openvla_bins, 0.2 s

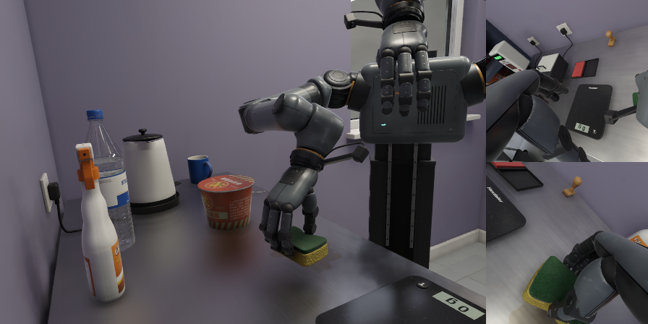R 95 145 598, 8 97 22, -75 20 -63, 45, tips 17 10 124, 26 71 125, 6 70 125, -14 66 122. L 248 -97 546, 7 97 22, 33 -23 92, 96, tips 17 13 122, 29 -106 123, 6 -107 125, -18 -107 121. Camera 339, -7 -97 -22

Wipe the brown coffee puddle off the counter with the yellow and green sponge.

98 121 131 128 128 128 78 128 128 128 128 128 128 128 128 128 128 128 128 128 128 128 128 128 128 255 128 128 128 128 128 128 128 128 128 128 128 128
